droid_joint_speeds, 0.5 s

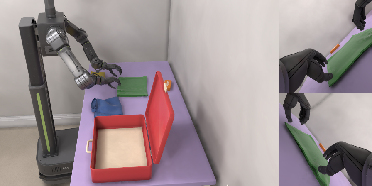R joints 33 39 -94 105 -46 -69 100, 449 -100 50, 59 -3 -81, 80 19 57, 28, tips 12 19 104, 18 60 105, 4 60 105, -11 60 102, -23 61 92. L joints 42 39 -97 98 -48 -50 110, 493 79 54, 56 -17 -81, -75 31 -58, 28, tips 12 -19 104, 17 -60 105, 3 -60 105, -10 -60 102, -23 -62 92. Torso joints 791. Base. Camera 166 -1968 1097, 21 84 -51, 97 -24 0

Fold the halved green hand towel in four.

[0.03, 0.06, 0.01, 0.10, 0.08, 0.04, -0.03, 0.64, 0.000, -0.002, 0.000, 0.000, 0.000, 0.000, 0.000, 0.002, 0.000, 0.000, 0.002, 0.000, 0.000, 0.000, 0.000, 0.07, 0.09, -0.02, 0.14, 0.12, 0.08, -0.10, 0.63, 0.000, 0.000, 0.000, 0.000, -0.002, 0.000, 0.000, -0.002, 0.000, 0.000, -0.002, 0.000, 0.000, -0.002, 0.000, 0.000, 0.000, 0.000, 0.000]
